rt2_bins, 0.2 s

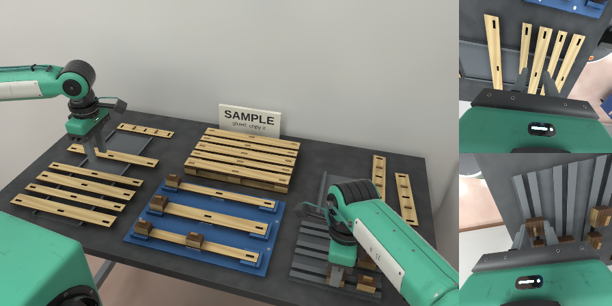R 498 -432 29, 0 0 -100, 99 11 0, 35. L 542 205 128, 0 0 -100, -99 -11 0, 34. Base. Camera -54 -440 731, 73 33 -60, 40 -91 -1

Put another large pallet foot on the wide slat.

0 128 131 146 128 128 128 254 128 128 128 128 128 128 177 128 128 128
